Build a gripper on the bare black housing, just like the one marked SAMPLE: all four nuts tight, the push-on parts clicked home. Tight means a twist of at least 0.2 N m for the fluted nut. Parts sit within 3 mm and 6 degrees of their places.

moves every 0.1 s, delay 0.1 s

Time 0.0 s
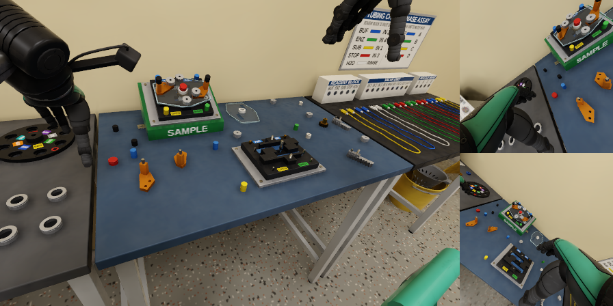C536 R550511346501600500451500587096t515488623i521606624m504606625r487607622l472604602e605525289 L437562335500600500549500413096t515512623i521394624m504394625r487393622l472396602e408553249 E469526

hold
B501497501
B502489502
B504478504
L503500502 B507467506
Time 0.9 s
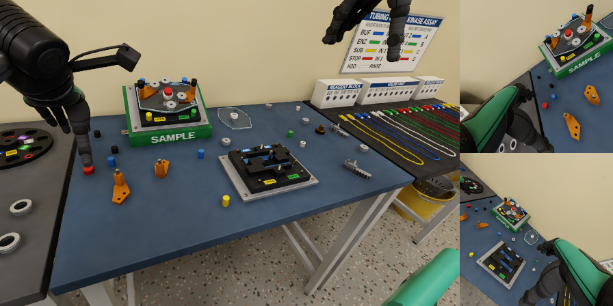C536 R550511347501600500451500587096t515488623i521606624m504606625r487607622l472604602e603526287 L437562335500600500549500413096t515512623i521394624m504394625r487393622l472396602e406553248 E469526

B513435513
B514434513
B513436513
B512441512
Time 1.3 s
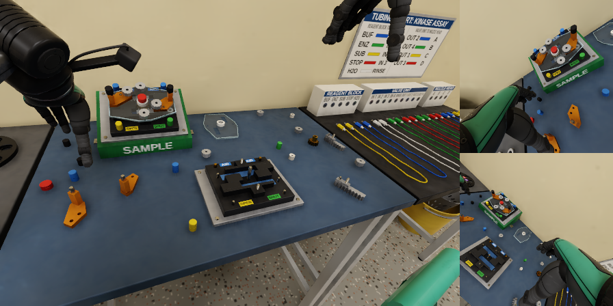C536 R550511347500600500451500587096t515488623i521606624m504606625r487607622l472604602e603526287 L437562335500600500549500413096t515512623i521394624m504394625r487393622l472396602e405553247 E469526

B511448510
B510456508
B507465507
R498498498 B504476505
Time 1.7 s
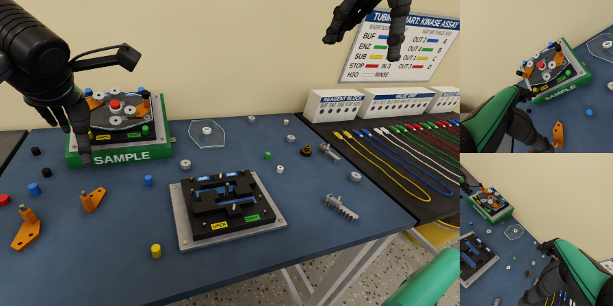C536 R550511347500600500451500587096t515488623i521606624m504606625r487607622l472604602e604525287 L437562335500600500549500413096t515512623i521394624m504394625r487393622l472396602e406553248 E469526

B502487503
hold
B500499500
L498500499 B500499500
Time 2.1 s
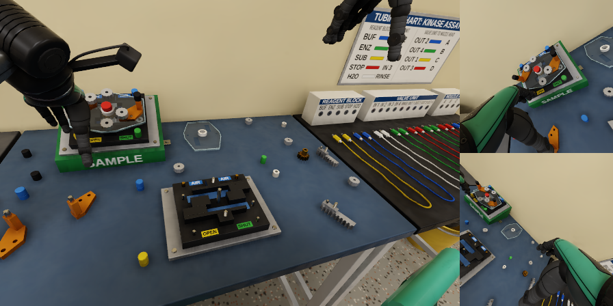C536 R550511346500600500451500587096t515488623i521606624m504606625r487607622l472604602e605525289 L437562335500600500549500413096t515512623i521394624m504394625r487393622l472396602e407553249 E469526

B501497500
B501495501
B501494501
B501494501
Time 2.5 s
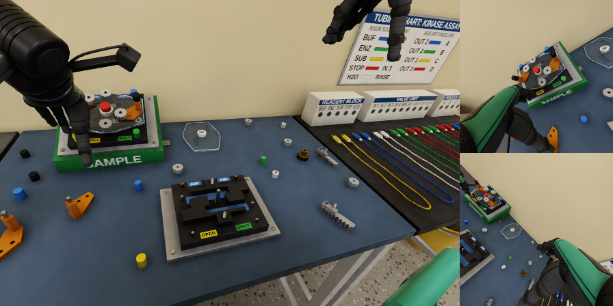C536 R550511347501600500451500587096t515488623i521606624m504606625r487607622l472604602e605525289 L437562335500600500549500413096t515512623i521394624m504394625r487393622l472396602e407553249 E469526

B502494501
B502493502
B502491502
B502490502
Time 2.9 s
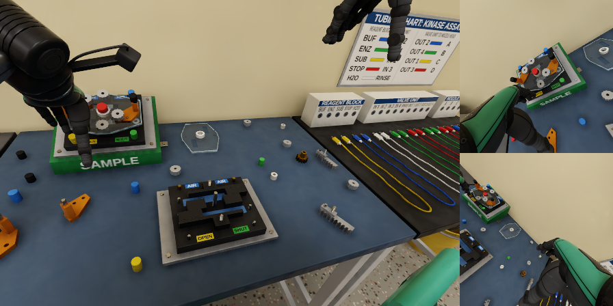C536 R550511347501600500451500587096t515488623i521606624m504606625r487607622l472604602e605525289 L437562336500600500549500413096t515512623i521394624m504394625r487393622l472396602e407553249 E469526

B502490502
B502490502
B502489502
B502489502
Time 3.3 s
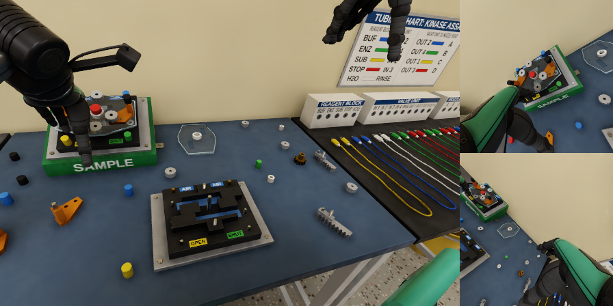C536 R550511347501600500451500587096t515488623i521606624m504606625r487607622l472604602e605525289 L437562335500600500549500413096t515512623i521394624m504394625r487393622l472396602e407553249 E469526

B502489502
B502489502
B502489503
B502489503
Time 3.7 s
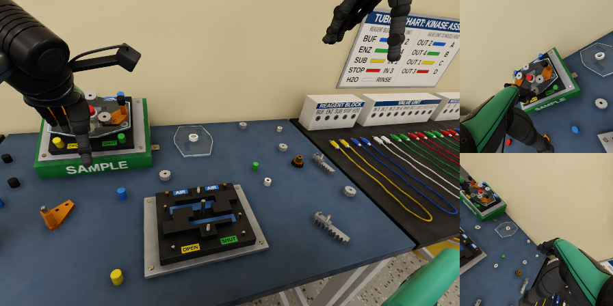C536 R550511347501600500451500587096t515488623i521606624m504606625r487607622l472604602e605525289 L437562335500600500549500413096t515512623i521394624m504394625r487393622l472396602e407553249 E469526

B502489502
B502490502
B502490502
B502491502
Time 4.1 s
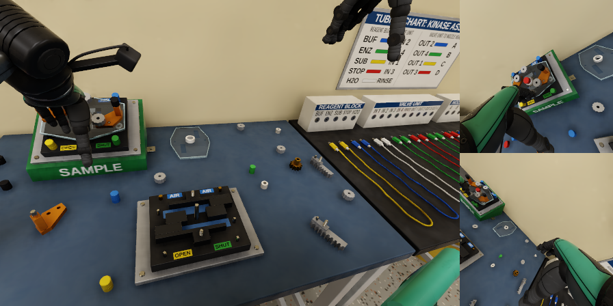C536 R550511347500600500451500587096t515488623i521606624m504606625r487607622l472604602e605525289 L437562335500600500549500413096t515512623i521394624m504394625r487393622l472396602e407553249 E469526

B502491501
B502492501
B501493501
B501494502
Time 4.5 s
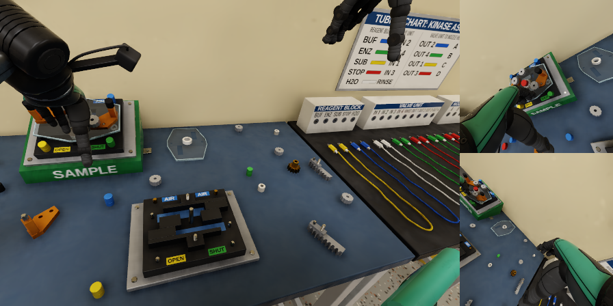C536 R550511347500600500451500587096t515488623i521606624m504606625r487607622l472604602e605525289 L437562335500600500549500413096t515512623i521394624m504394625r487393622l472396602e407553249 E469526

B501495501
B501496501
B500497500
hold
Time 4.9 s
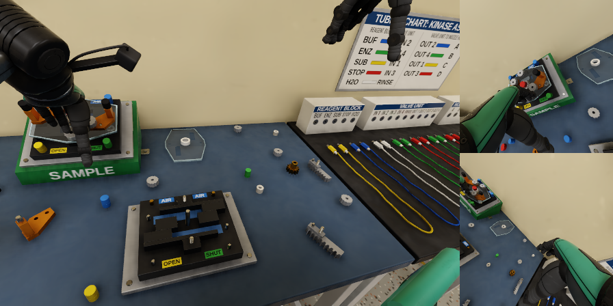C536 R550511347501600500451500587096t515488623i521606624m504606625r487607622l472604602e605525289 L437562335500600500549500413096t515512623i521394624m504394625r487393622l472396602e407553249 E469526

hold
B501499501
hold
B501498501
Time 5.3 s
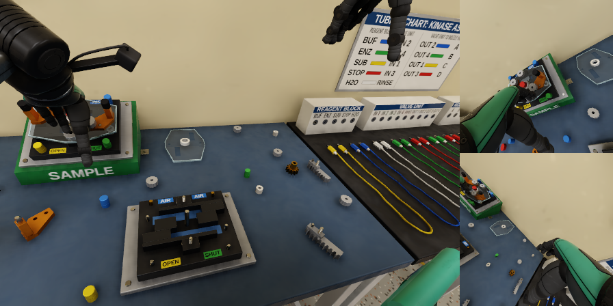C536 R550511347501600500451500587096t515488623i521606624m504606625r487607622l472604602e605526289 L437562336500600500549500413096t515512623i521394624m504394625r487393622l472396602e408553249 E469526

B500497500
B501495500
B501495501
B501495501
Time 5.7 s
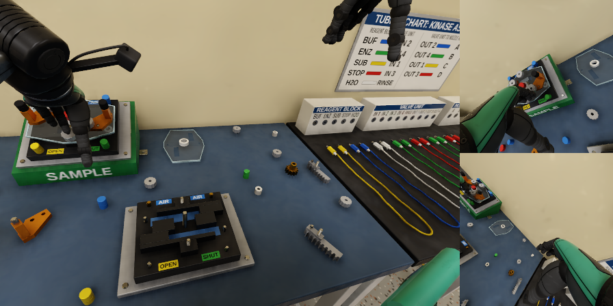C536 R550511347501600500451500587096t515488623i521606624m504606625r487607622l472604602e605526289 L437562336500600500549500413096t515512623i521394624m504394625r487393622l472396602e407553249 E469526

B501495501
B501495501
B501496501
B500496501
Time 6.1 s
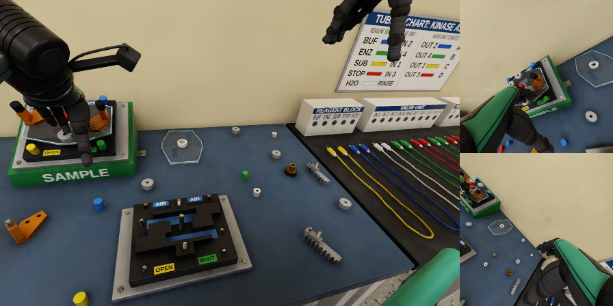C536 R550511347501600500451500587096t515488623i521606624m504606625r487607622l472604602e605525289 L437562335500600500549500413096t515512623i521394624m504394625r487393622l472396602e407553249 E469526

B501496501
hold
hold
hold
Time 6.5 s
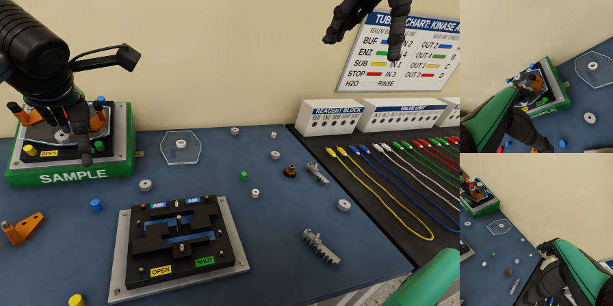C536 R550511347500600500451500587096t515488623i521606624m504606625r487607622l472604602e605525289 L437562335500600500549500413096t515512623i521394624m504394625r487393622l472396602e407553249 E469526

hold
hold
hold
hold
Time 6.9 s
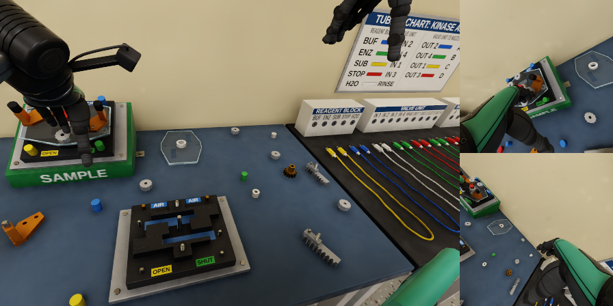C536 R550511347501600500451500587096t515488623i521606624m504606625r487607622l472604602e605525289 L437562335500600500549500413096t515512623i521394624m504394625r487393622l472396602e408553249 E469526

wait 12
Lm500499500
hold
E505502
E524510
E548519
E562525
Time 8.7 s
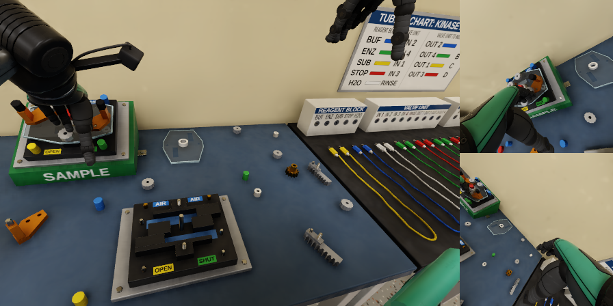C536 R553511345501600500453500588096t515488623i521606624m504606625r487607622l472604602e607525287 L439562337500600500547500412096t515512623i521394624m504394625r487393622l472396602e408552251 E471526

E554522
hold
hold
hold
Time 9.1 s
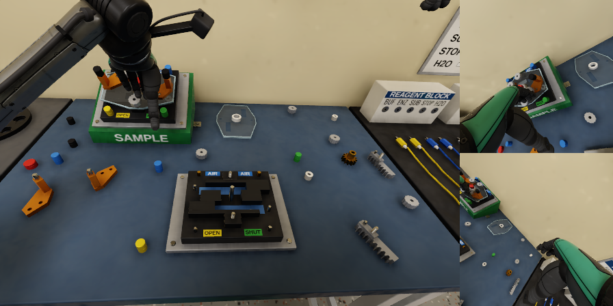C542 R578508331501600500473500596096t515488623i521606624m504606625r487607622l472604602e618522263 L465559348500600500527500404096t515512623i521394624m504394625r487393622l472396602e416550271 E483532

hold
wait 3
Rm500498500
Ri498500500m500481499r500489501l500498501 Lm501499499
Ri496500500m500456485r500458494l502476507
